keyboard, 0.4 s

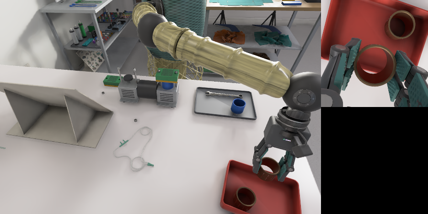R 278 498 243, -10 96 -26, -92 1 39, 51. Base. Camera 603, -4 71 71, 100 5 0

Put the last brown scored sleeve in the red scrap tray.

> d4 f37 s14 x10 B 0 0 -0.1
